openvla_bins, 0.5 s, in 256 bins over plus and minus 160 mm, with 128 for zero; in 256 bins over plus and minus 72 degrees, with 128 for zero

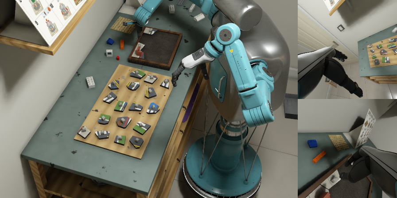R -53 -348 2286, -2 69 72, -1 -72 69, 13, tips 15 27 124, 15 66 125, 6 44 74. L 148 -71 1511, -2 70 72, 98 -14 16, 96, tips 15 12 123, 21 -106 124, 4 -106 125. Base. Camera 1509, 2 -70 -72

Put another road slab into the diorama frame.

117 207 51 128 117 116 35 128 128 128 128 128 128 128 128 128 128 128 128 128 128 128 255 128 128 128 128 128 128 128 128 128 128 128 128
